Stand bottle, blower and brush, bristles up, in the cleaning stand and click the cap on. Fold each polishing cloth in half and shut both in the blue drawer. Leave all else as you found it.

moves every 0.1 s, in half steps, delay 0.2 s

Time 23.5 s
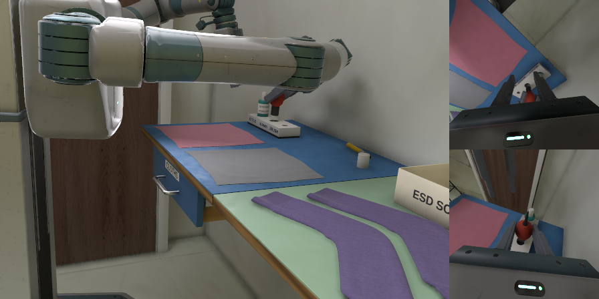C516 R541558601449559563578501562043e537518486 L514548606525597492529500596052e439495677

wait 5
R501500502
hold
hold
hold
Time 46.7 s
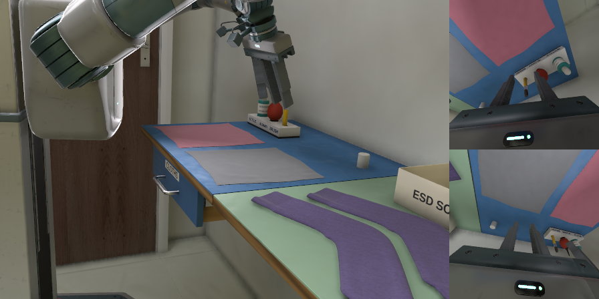C516 R539547520534591525447497585032e521456431 L534552581525597500501499600055e472481661

R485506359487508519500e445542347 L580516398499466498500e626470354
R484506357488508521500e438546350 L580518398499466498500e615476351
R484504357488508521500e433548357 L580518398499468498500e604484345
R482504358486508522500e429554363 L578516399499468498500e597494344
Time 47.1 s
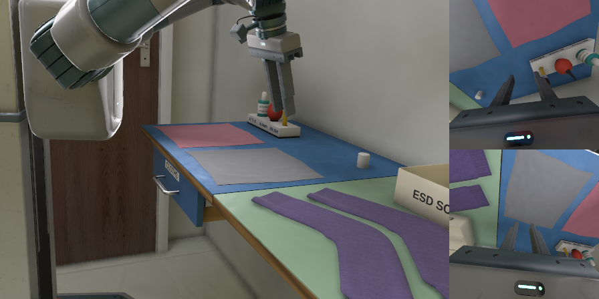C516 R537547495524596517451497587032e515459410 L549555563525597505481499598055e492476642

R483504360485508520500e426560371 L578516399499468498500e589502341
R483504360485508520500e423564379 L579516401499466498500e581508338
R485504361487508519500e422566386 L578518399499468498500e572516334
R484504364487508519500e422566395 L578518399499468498500e564522331
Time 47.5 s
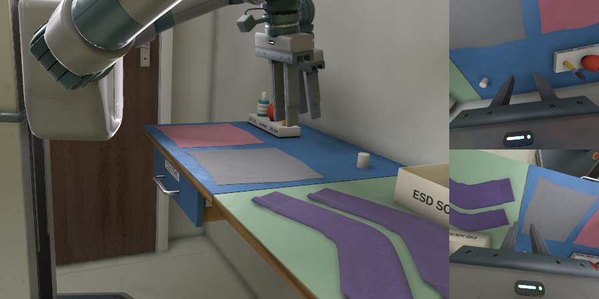C516 R534548470513599509455498589032e505465390 L563558545523597510462499593055e508474620

R485504383488508517500e432562412 L580516398499468498500
R488502408491506513500e443554432 L577516402499468498500
R492500446493504508500 L573520410499468498500
R497500475 L563526422499470498500
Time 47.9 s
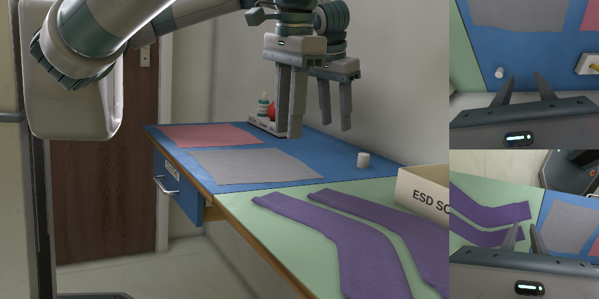C516 R532548448503600503460499591032e494472376 L577560527521597515445499583055e518478597

L548534447499478498500
L533540467
L517532490
L506518499
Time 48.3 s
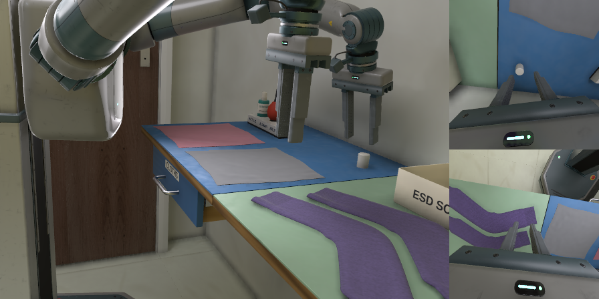C516 R531548442500600500460500592032e491475372 L588565514518597518432499573055e523485575

hold
hold
hold
L500524504
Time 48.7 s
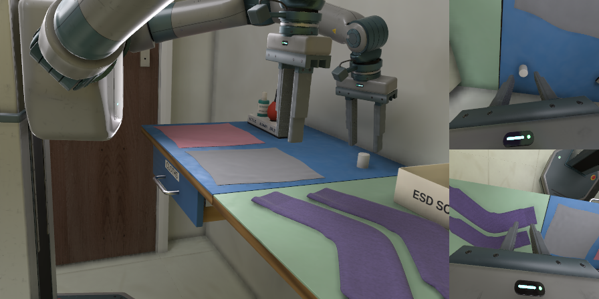C516 R531548443500600500461500592032e491474372 L589568513518597518431500573055e524488571

L501546506499502498500
L503562507
L503560507501500497500
L501542506501500497500
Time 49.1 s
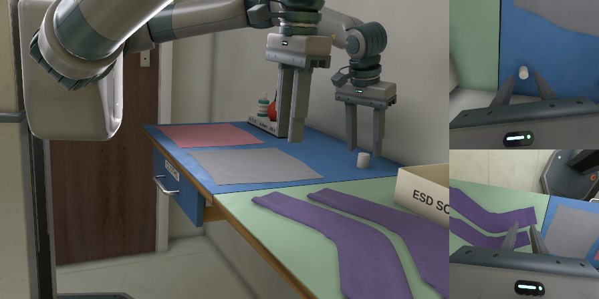C516 R531548442500600500461500592032e491474372 L590573513519597517432500573055e525490572

L497522504
hold
L496502502500500500460
L497502504500500500460
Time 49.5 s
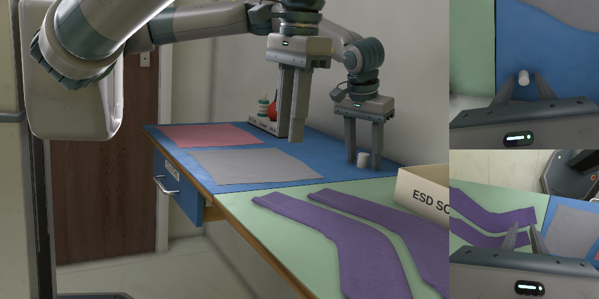C516 R532548442500600500461500592032e491474372 L590579513520596518432500573055e526494572

L499502503500500500460
L497500504500500500490
L497500504500500500490
L496500502500500500490
hold
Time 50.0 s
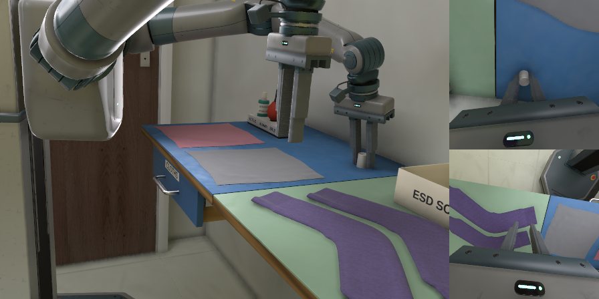C516 R531548443500600500461500592032e491474372 L590579514519596518432500573025e526494572

hold
L497502504
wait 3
L492476502
L482446500
L472408498
L465384496
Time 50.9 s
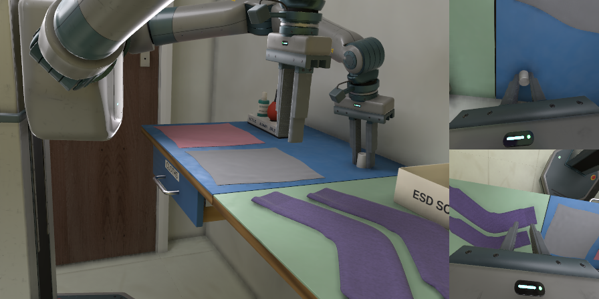C516 R531548443500600500461500592032e491474372 L590579513519596518432500573025e526494572

R497500504 L462370498
L460368504e474424473
L452382529500502500500
L447404560500506500500
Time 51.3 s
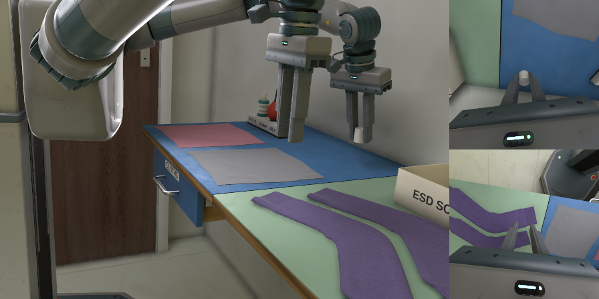C516 R531548443500600500461500592032e491474372 L585561512520596518432501573025e523482574

L443440595498508501500
L443472618499510503500
L444494630501512502500
L446502634501512502500e467488599
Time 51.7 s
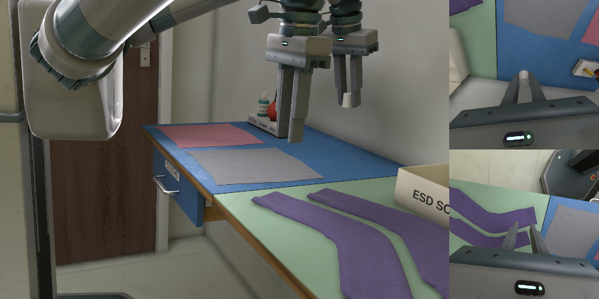C516 R531548442500600500461500592032e491474372 L577543520521596517434501575025e517469586

L446504634501512502500e462490598
L446502634501512502500
L446502634501512502500
L446502634501512502500
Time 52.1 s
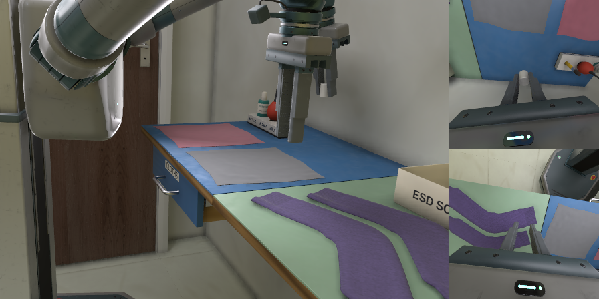C516 R531548443500600500461500592032e491475372 L568542542522596515440501580025e509467609

L446502634501512502500e443506591
L446502634500512500500e437506587
L445502632500512500500e432510585
L445502632501512502500e430516582
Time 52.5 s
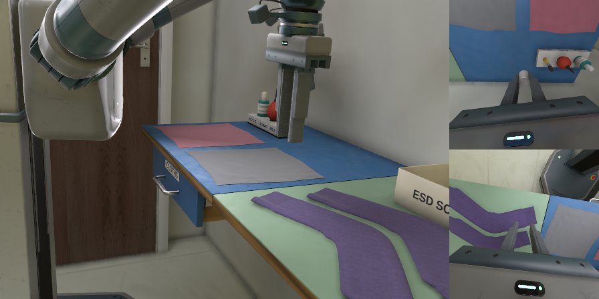C516 R531548443500600500461500592032e491475372 L559542564523596514446501584025e497469632

L445500632501512502500e426520577
L445502632501512502500e421524572
L447502631500512500500e419526567
L449504626500512500500
